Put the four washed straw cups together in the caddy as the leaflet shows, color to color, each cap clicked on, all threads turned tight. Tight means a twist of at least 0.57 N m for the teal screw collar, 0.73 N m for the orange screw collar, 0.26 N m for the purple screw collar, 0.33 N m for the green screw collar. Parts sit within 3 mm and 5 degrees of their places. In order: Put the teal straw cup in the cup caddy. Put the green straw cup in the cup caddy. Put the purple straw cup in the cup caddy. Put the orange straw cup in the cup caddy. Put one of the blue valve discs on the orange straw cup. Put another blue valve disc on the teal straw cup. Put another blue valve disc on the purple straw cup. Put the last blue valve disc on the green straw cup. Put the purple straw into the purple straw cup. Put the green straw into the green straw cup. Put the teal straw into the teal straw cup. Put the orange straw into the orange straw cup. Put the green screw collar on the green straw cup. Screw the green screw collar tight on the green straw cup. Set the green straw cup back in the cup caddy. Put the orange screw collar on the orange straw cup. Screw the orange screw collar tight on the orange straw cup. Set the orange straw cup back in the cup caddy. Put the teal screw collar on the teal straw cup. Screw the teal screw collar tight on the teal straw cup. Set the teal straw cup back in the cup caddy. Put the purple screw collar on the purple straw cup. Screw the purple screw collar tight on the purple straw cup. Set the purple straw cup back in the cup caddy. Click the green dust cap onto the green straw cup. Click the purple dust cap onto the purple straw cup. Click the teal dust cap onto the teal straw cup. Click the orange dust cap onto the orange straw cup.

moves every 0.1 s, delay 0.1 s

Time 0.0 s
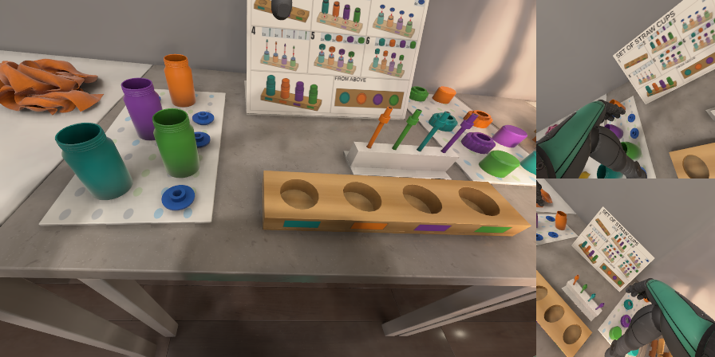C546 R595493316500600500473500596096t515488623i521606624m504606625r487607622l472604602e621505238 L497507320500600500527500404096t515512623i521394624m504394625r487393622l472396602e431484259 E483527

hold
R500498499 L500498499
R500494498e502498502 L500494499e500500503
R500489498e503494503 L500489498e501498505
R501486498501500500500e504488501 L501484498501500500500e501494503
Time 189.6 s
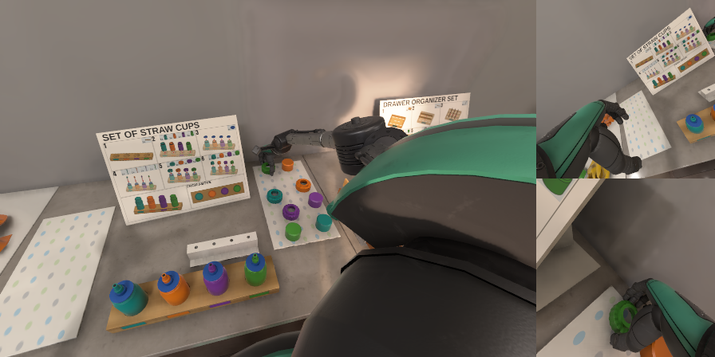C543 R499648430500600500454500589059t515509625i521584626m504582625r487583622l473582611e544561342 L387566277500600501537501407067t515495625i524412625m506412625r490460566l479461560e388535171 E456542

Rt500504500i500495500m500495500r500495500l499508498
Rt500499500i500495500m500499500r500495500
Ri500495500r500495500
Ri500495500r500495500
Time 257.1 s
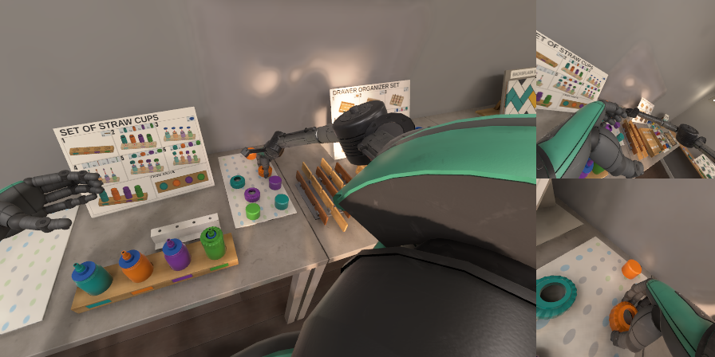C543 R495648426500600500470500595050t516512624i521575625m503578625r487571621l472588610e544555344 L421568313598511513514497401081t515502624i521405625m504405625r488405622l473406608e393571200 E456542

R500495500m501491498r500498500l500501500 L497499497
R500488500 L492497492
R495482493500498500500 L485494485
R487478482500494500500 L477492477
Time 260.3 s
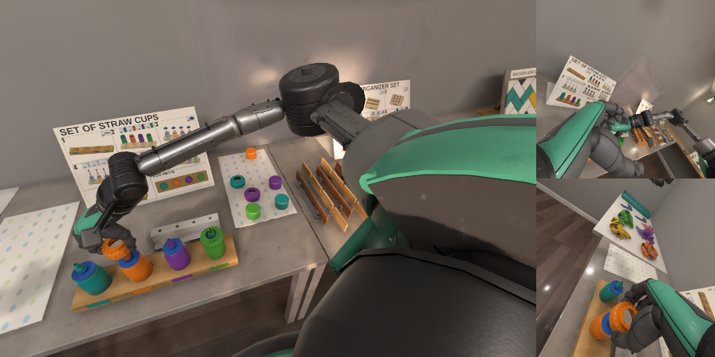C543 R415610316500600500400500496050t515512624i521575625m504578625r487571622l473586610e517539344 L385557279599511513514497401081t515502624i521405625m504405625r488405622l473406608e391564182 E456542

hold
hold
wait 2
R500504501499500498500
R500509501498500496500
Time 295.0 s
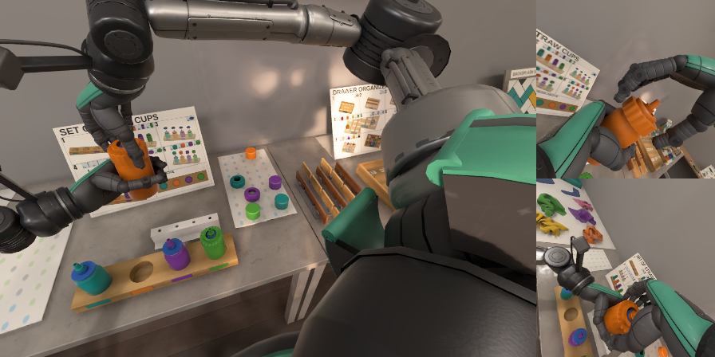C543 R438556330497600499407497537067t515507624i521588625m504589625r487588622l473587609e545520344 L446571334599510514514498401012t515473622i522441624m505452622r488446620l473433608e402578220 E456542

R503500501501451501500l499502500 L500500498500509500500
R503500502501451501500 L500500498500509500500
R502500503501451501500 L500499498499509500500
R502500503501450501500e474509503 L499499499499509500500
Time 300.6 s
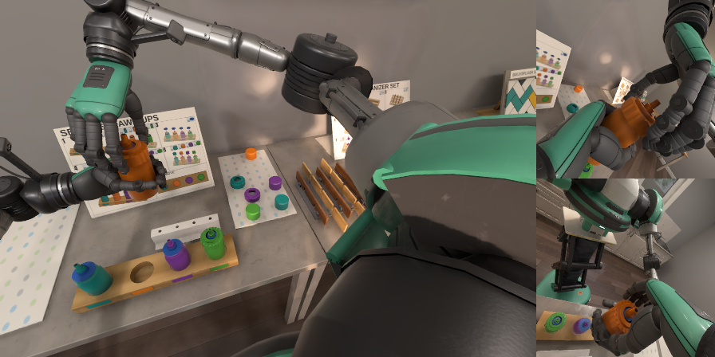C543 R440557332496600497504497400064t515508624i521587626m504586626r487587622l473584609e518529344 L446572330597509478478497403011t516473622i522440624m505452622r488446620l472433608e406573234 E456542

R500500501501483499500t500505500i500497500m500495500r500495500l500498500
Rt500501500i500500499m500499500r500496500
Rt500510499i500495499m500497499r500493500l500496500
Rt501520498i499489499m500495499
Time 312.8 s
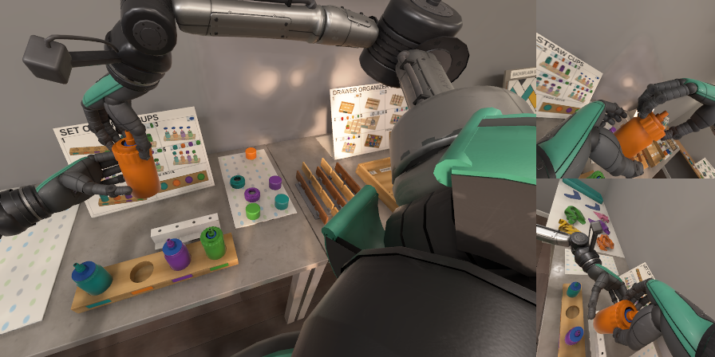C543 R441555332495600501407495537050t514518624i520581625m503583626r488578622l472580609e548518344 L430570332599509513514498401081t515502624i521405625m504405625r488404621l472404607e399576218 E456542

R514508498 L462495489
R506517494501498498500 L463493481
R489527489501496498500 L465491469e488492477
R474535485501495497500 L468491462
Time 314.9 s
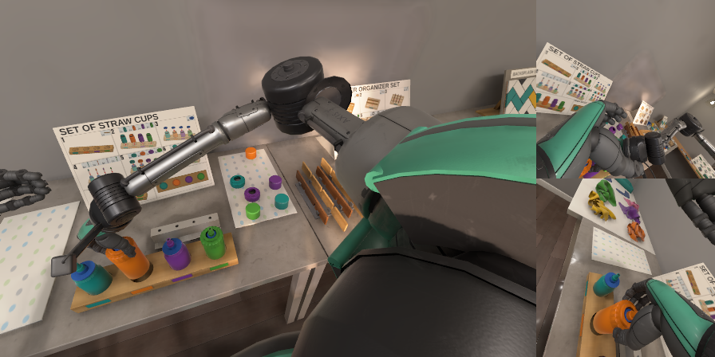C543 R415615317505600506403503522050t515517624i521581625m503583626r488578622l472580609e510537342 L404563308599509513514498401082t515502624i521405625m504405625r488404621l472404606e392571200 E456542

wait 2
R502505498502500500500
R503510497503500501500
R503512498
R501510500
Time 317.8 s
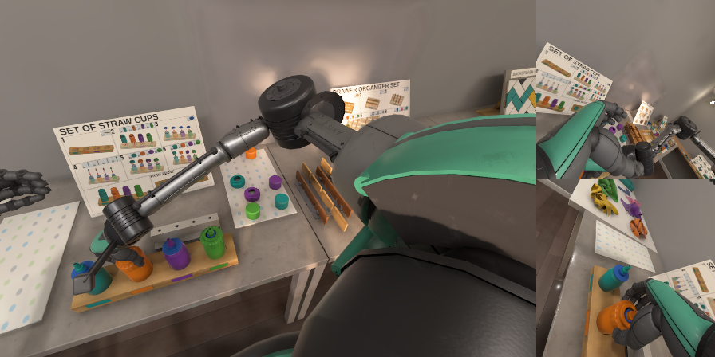C543 R416625316504600509403502522053t514515625i521582625m503584626r488579621l472580609e509544341 L404563308599509513514498401082t515502624i521405625m504405625r488404621l472404606e392571201 E456542

Rt500498500i500502500m500502500r500503500l500503500
Rt500493500i500506500m500505500r500507500l500506500
Rt500489500i500508500m501507500r500509500l500508499
Rt500491500i500505500m501504500
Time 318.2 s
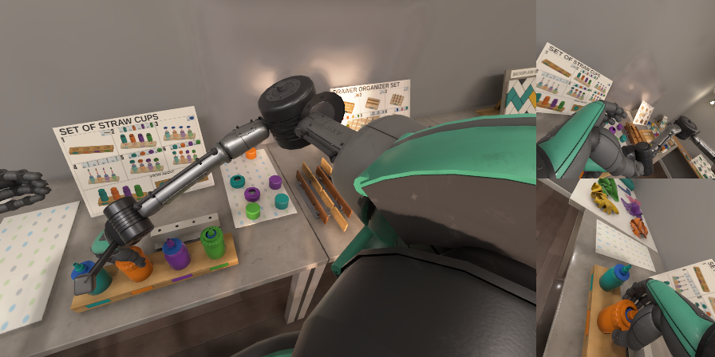C543 R416626316504600509403502522058t514513625i521585625m503587626r487582621l472584609e509544341 L404563308599509513514498401082t515502624i521405625m504405625r488404621l472404606e392571200 E456542

Ri500501500m501500500
Rt501499500m500498500
Ri500499500l500501500
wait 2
R500493500e499493500
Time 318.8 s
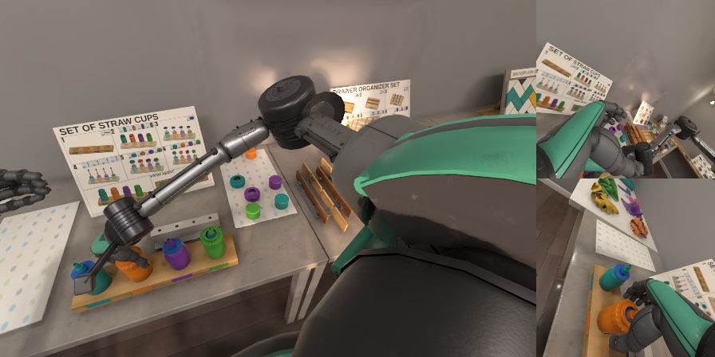C543 R416626316504600509403502522070t515505625i521589625m504589626r487589621l472591608e509544341 L404563308599509513514498401082t515502624i521405625m504405625r488404621l472404606e392571200 E456542

R500484500
R500474500
R501468501t500497500i500503500m500503500r500504500l500503499
R505466509500503500500
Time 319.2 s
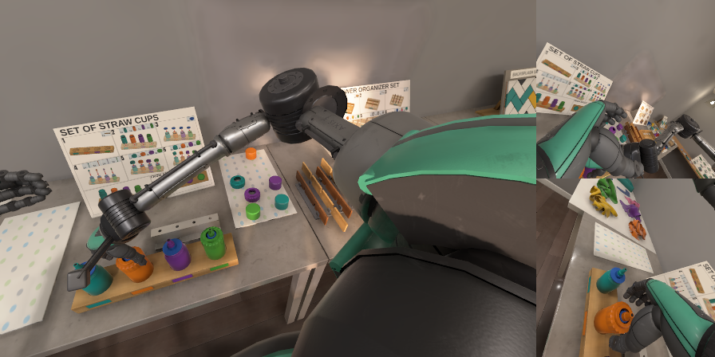C543 R416620316504600509403502522070t515505625i521589625m504589626r487589621l472591609e510540342 L404563308599509513514498401082t515502624i521405625m504405625r488404621l472404606e393571200 E456542

R510468519500506500500e517481506
R518480532500510501500e524487507
R524494542499513501500e531496508
R526503546499515501500e532502507
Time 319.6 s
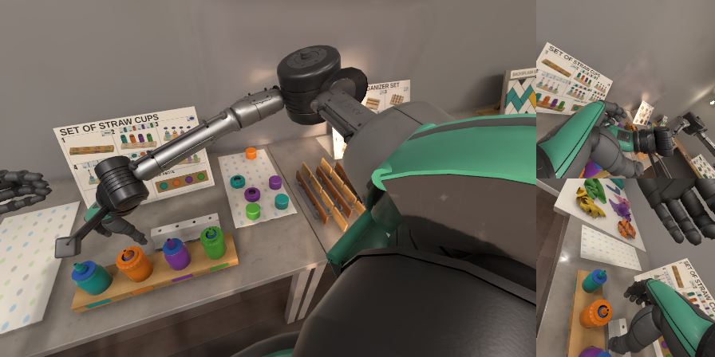C543 R422607327503600508406500533075t515502625i521592625m504592626r487593621l472594607e521533345 L404563308599509513514498401082t515502624i521405625m504405625r488404621l472404606e393571201 E456542

R526509546499515501500e529505505
R525511545499515501500e526505503
R525513545499515500500e524504502
R525514545500514500500
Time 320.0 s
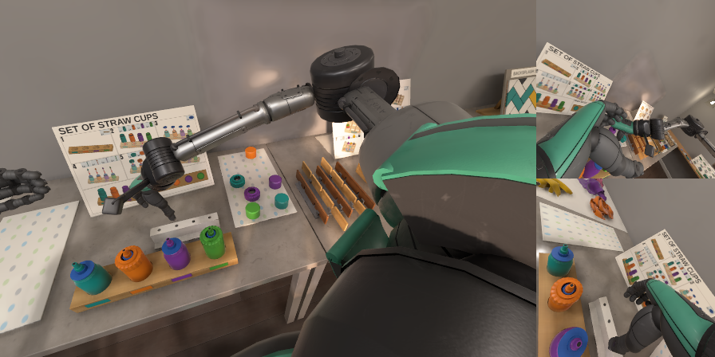C543 R432610344503600506414500551075t515502625i521592625m504592626r487593621l472594607e531534346 L404563308599509513514498401082t515502624i521405625m504405625r488404621l472404606e392570200 E456542

R525515545500514501500
R525515544499515501500
R525516544499515501500e514506499
R525517544500514501500e510505499
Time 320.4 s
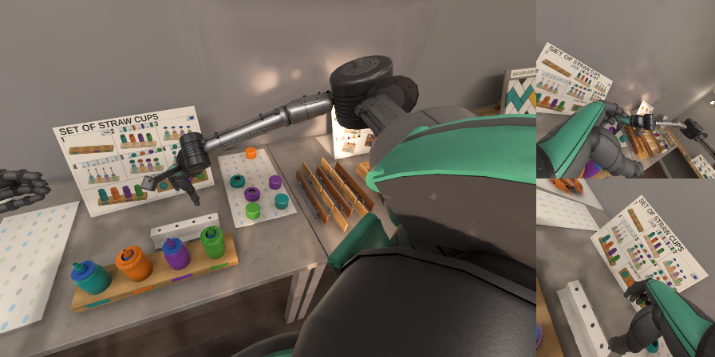C543 R443616364503600503428500569075t515502625i521592625m504592626r487593621l472594607e539538347 L404563308599509513514498401082t515502624i521405625m504405625r488404621l472404606e392571200 E456542

R524517543500514501500e508505499
R525519542500514501500e506509499
R524518543500514501500e503508499
R524519543499514501500e497507500
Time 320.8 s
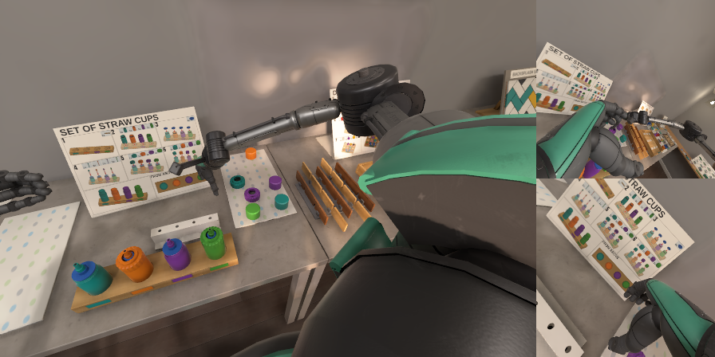C543 R453625383502600502444500583075t515502625i521592625m504592626r487593621l472594607e543541346 L404563308599509513514498401082t515502624i521405625m504405625r488404621l472404606e392571201 E456542

R524519542499514501500
R522517537500512501500
R518513532501510501500
R513511523500508500500
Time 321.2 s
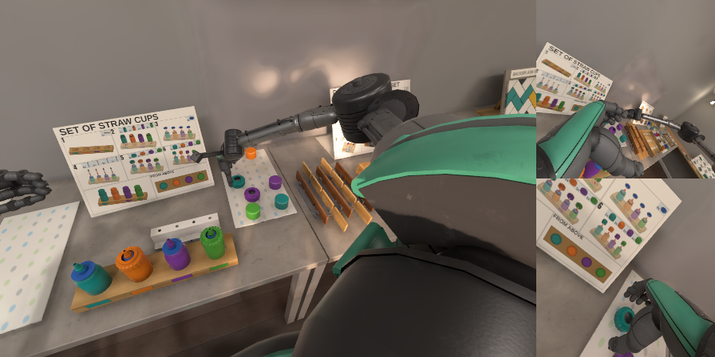C543 R465634402500600500464500593075t515502625i521592625m504592626r487593621l472594607e541546346 L404563308599509513514498401082t515502624i521405625m504405625r488404621l472404606e392571200 E456542

R508507515500506500500
R504503508
hold
hold
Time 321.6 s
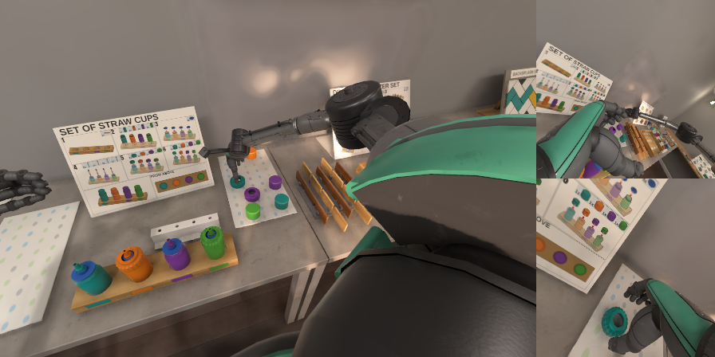C543 R468636408500600500470500595075t515502625i521592625m504592626r487593621l472594607e539547346 L404563308599509513514498401082t515502624i521405625m504405625r488404621l472404606e392571200 E456542

hold
hold
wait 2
R501506500t500499500i500499500r500497500l500498501
R502513500t500505500i500496500m500498499
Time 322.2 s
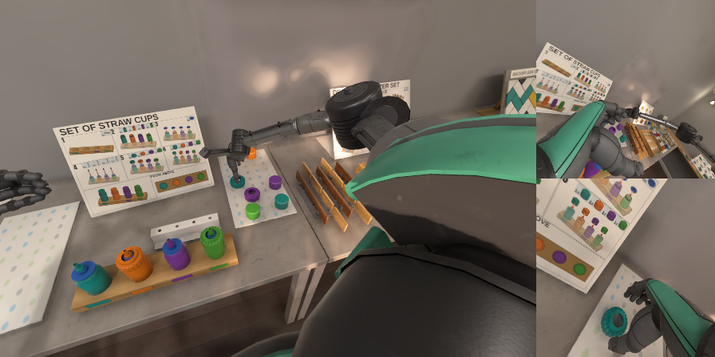C543 R468637409500600500470500595075t515502625i521592625m504592626r487593621l472594608e539548346 L404563308599509513514498401082t515502624i521405625m504405625r488404621l472404606e392571200 E456542

R501519500t500501500i500498500m500498500
R500521500t500503500i500498500m500499500
R500518500t500510500i500493500m500496500e491507498
R500513500t500501500i500498500m500499500e493504498
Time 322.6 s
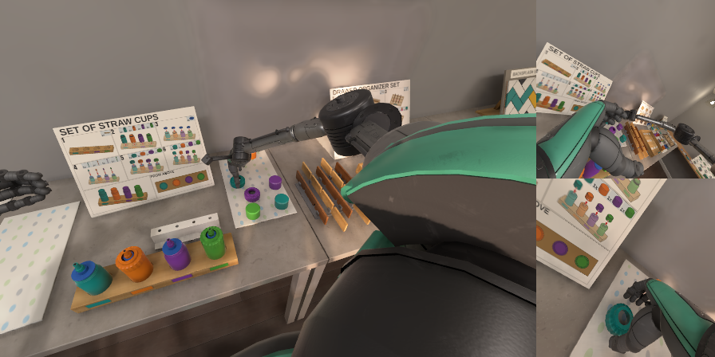C543 R468645409500600500470500595071t515504625i521589625m504591625r487590621l472592608e536552345 L404563308599509513514498401082t515502624i521405625m504405625r488404621l472404606e392571200 E456542

R500506500t500498500i500501500
Ri500504500
hold
hold
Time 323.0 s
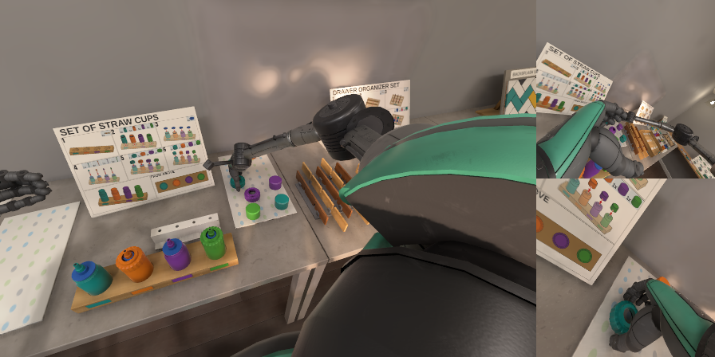C543 R468648409500600500470500595069t515505625i521588625m504589625r487590621l472592608e535553345 L404563308599509513514498401082t515502624i521405625m504405625r488404621l472404606e392571200 E456542

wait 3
Rt500503500i500495500m500495500r500495500l501495501
hold
Ri500495500m500495500r500495500l500494500
Rt500503500i500495500m500495500r500495500l500495500
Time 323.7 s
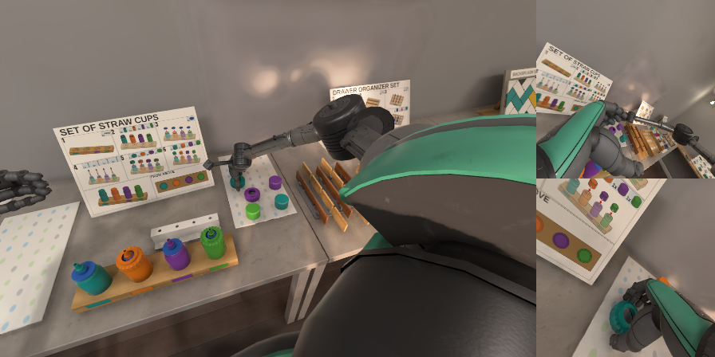C543 R468648409500600500470500595063t515507625i521584625m504585625r487585621l473586609e535553345 L404563308599509513514498401082t515502624i521405625m504405625r488404621l472404606e392571200 E456542

Ri500495500m500495500r500495500l500496500
Ri500495500m500495500r500495500l500495500
Rt500503500i500495500m500495500r500495500l500495500
Ri500495500m500495500r500495500l500495500
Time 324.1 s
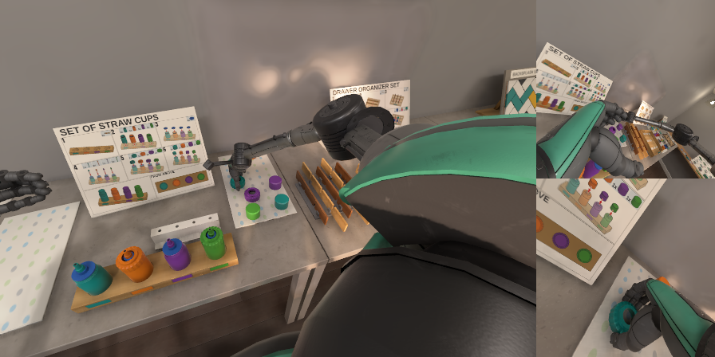C543 R468648409500600500470500595055t515509625i521579625m504580625r488580621l473581609e535553345 L404563308599509513514498401082t515502624i521405625m504405625r488404621l472404606e392571200 E456542

Rt500499500i500495500m500499500r500495500l500495500
Ri500498500m500501500r500495500l500495500
Rt500508499i500497499m500498499r500496500l500497500
Rt501518498i500494499m500495499
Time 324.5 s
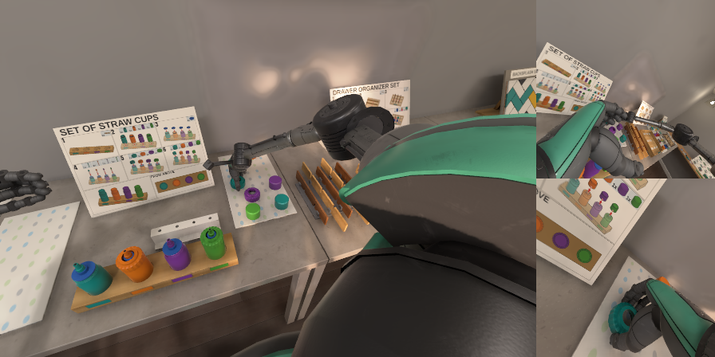C543 R468648409500600500470500595053t515509625i521575625m504578625r488573621l473574609e535553345 L404563308599509513514498401082t515502624i521405625m504405625r488404621l472404606e392571200 E456542

Rt501524496i500490498m500493498
Rt501521497
Rt501522497i499486498m500490498r500497499l500497500
hold
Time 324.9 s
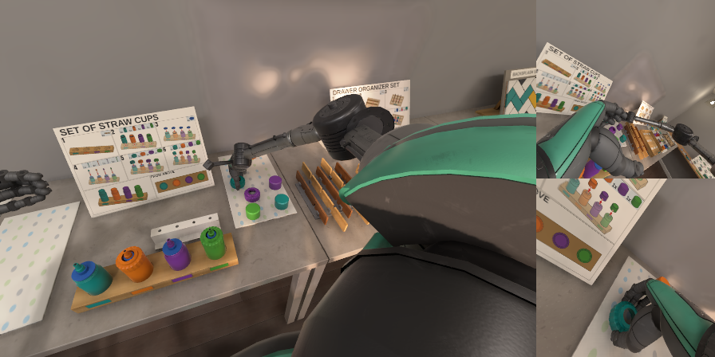C543 R468648409500600500470500595050t516512624i521576625m504578625r487572621l473573609e535553345 L404563308599509513514498401082t515502624i521405625m504405625r488404621l472404606e392571200 E456542

Rt500522497
hold
hold
R500492500 L496498495
R498484498500499500500 L491497489
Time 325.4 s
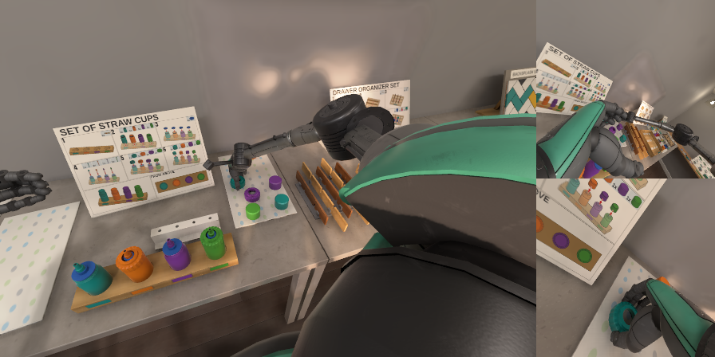C543 R468647409500600500470500595050t516511624i521575626m503577625r487571621l473571609e535552345 L404563307599509513513498401082t515502624i521405625m504405625r488404621l472404606e392571200 E456542

R491479488500495500500 L485495481
R483477476500491500500 L480493474
R475476467500488500500e507485502 L474491467
R470476461500486500500e503486502 L471491462
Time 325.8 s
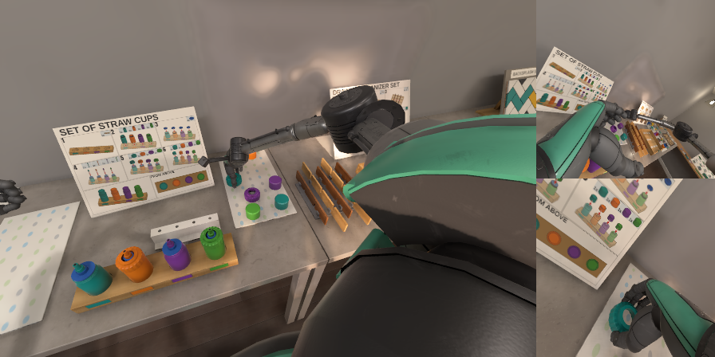C543 R463638402500600500461500592050t516511624i521575626m503577625r487571621l473571609e539547346 L396561298599509513514498401082t515502624i521405625m504405625r488404621l472404606e391568193 E456542

R468478459499485500500e501489501 L469490461
R468480458499484500500e497491501 L469490461
R468480459500484500500e494491501 L469490461
R468482458500484500500e490492501 L470490463
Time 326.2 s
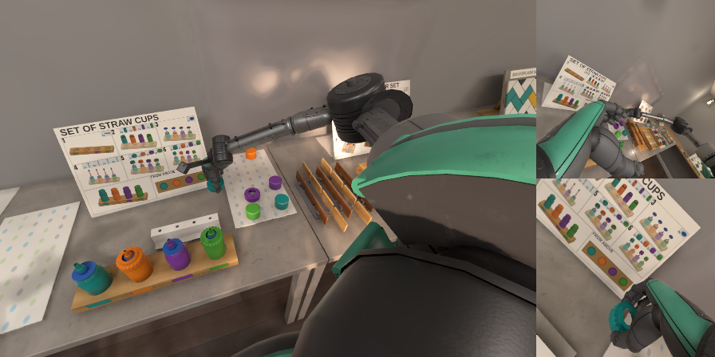C543 R449629384500600500441500581050t516511624i521575626m503577625r487571621l473571609e538543346 L383557281599509514514498401082t515502624i521405625m504405625r488404621l472404606e390564185 E456542

R468483458499484500500e486492501 L473491467
R468482458499484500500t499523496m501491498r500499500 L477492472e499497498
R468483458499484500500 L483495479
R467482458500484500500 L490496486
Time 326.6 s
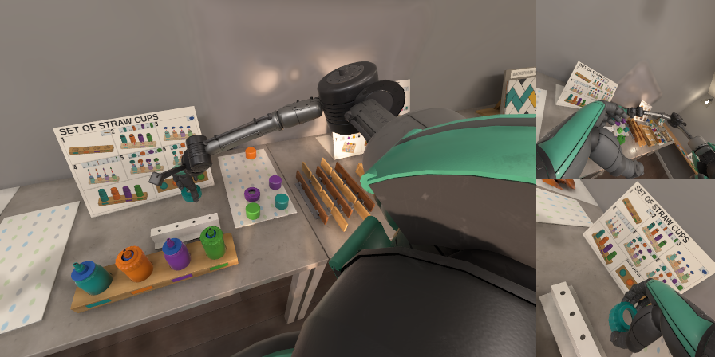C543 R435621365500600500423500564050t515511624i521575626m504577625r487572621l473571609e531539347 L371553268599509514514498401082t515502624i521405625m504405625r488404621l472404606e390561183 E456542

R468485457500484500500 L495498493
R467484457499484500500
R467485457499484500500e473492495
R467486457500484500500e470492493
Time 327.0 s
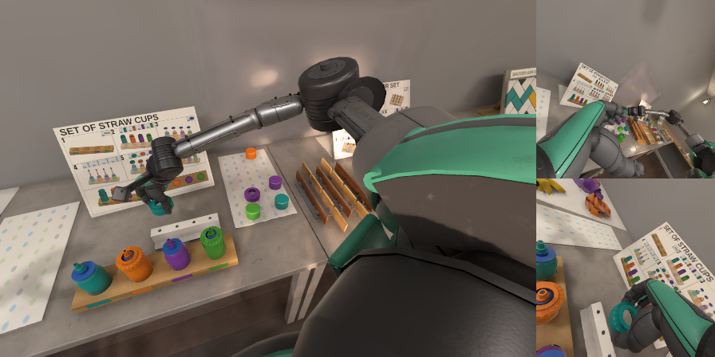C543 R421614346501600500410501544050t515511624i521575626m504577625r487572621l473571609e520537345 L369552265599509513514498401082t515502624i521405625m504405625r488404621l472404606e389561183 E456542

R467487457500484501500e471495492
R467488457499483501500e469498490
R467489457500483500500e469499488
R468491457500484500500e466500485
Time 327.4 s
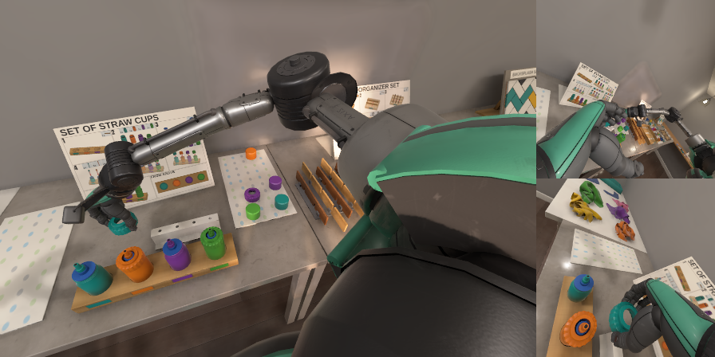C543 R408610330501600500403501523050t515511624i521575626m504577625r487572621l473571609e510535342 L369553265599509513513498401082t515502624i521405625m504405625r488404621l472404606e389561183 E456542

R470496460500485500500e469503484
R475500466500487501500e474505485
R483506476499492501500
R490509487499495501500
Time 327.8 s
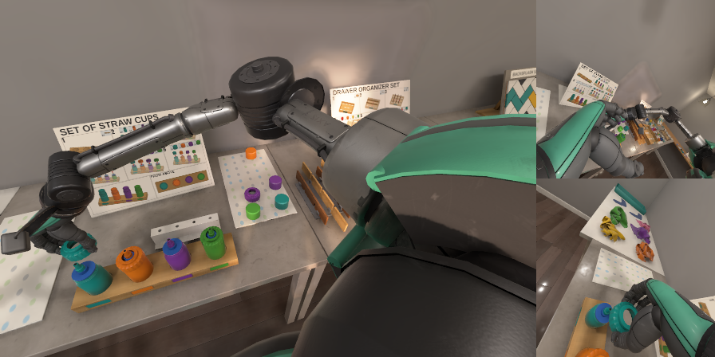C543 R394608312501600501400501499050t515511624i521575626m504577625r487572621l473571609e495537334 L369552265599509513514498401082t515502624i521405625m504405625r488404621l472404606e390561183 E456542

R496507495
hold
hold
hold
